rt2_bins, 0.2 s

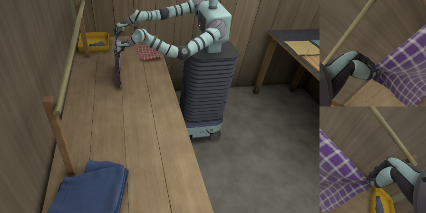R 728 -4 1076, 36 1 -93, 93 -1 36, 0, tips 9 31 104, 17 37 104, 5 44 105. L 735 278 1074, 36 -1 -93, -93 0 -36, 0, tips 17 -36 103, 17 -48 104, 4 -35 103. Base. Camera 711 1752 1893, -14 -74 -66, -99 15 4

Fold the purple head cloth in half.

0 120 129 119 128 124 126 255 128 128 128 128 128 128 128 128 128 119 127 119 128 123 128 255 128 128 128 128 128 128 128 128 128 128 128 128
